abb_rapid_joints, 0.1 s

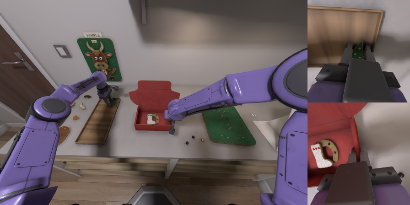R joints 144 3 26 116 -70 -30 96, 513 -106 38, 43 -1 -90, -3 -100 0, 13. L joints 103 22 39 39 -21 -83 109, 682 332 19, 6 -1 -100, 99 -16 6, 35. Torso joints 644. Base. Head 0 45. Camera 130 0 563, 71 0 -71, 0 -100 0
T_ROB_R: MoveAbsJ [144.5,3.2,26.3,116.0,-69.5,-29.8,95.9], vmax, fine, tool0;
T_ROB_R: g_MoveTo 13.2;
T_ROB_L: MoveAbsJ [103.3,22.3,39.1,39.5,-21.1,-83.4,109.4], vmax, fine, tool0;
T_ROB_L: g_MoveTo 35.2;
Set_torso [644.5];
Set_base [0.0,0.0,0.0];
Set_head [0.0,45.0];

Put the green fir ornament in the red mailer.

T_ROB_R: MoveAbsJ [143.9,3.5,26.5,115.6,-68.9,-30.3,95.1], vmax, fine, tool0;
T_ROB_R: g_MoveTo 0.0;
T_ROB_L: MoveAbsJ [103.2,22.3,39.0,39.4,-21.2,-83.3,109.3], vmax, fine, tool0;
T_ROB_L: g_MoveTo 31.4;
